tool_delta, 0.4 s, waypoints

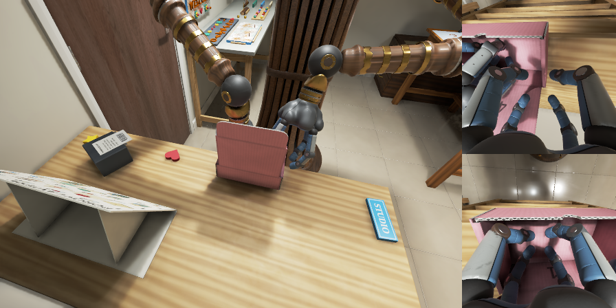R 46 577 506, 11 99 -2, 52 -7 -85, 36, tips 0 -25 174, 31 0 178, 0 31 178, -25 0 174. L 168 490 452, -27 89 -36, 83 41 39, 64, tips 0 43 179, 43 0 179, 2 -41 178, -43 0 179. Base. Camera 1396, 0 73 69, 100 0 0

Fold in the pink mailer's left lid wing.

R500499509499501500507t500493504i500500500m500500500r493500503 L510517482500500501504t500500500i501500501m500495501r500500500 B500500500
